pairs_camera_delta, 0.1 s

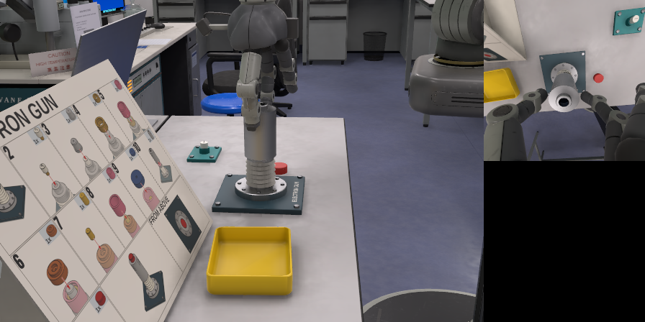R 29 -87 1015, 2 94 34, 28 -33 90, 62, tips 0 -44 176, 30 124 157, 0 42 178, -30 125 157. Camera 427, -2 -94 -34

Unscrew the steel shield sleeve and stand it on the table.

position x=+0 y=+1 z=+0 rotation rx=+0.0 ry=-0.4 rz=-0.1 grip=-1 thumb thumb_x=+0 thumb_y=+2 thumb_z=+0 index index_x=+0 index_y=+0 index_z=+1 middle middle_x=+0 middle_y=-2 middle_z=+0 ring ring_x=+0 ring_y=+0 ring_z=+0
